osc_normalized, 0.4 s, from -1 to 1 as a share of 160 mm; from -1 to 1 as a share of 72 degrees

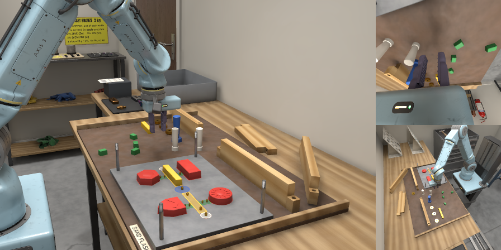R 495 126 93, 1 0 -100, -100 1 -1, 23. Base. Camera 162 -840 445, 39 86 -32, 91 -41 1

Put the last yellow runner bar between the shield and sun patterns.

[0.101, 0.563, 0.000, -0.001, 0.001, -0.007, 0.37, 0.000, 0.000, 0.000]
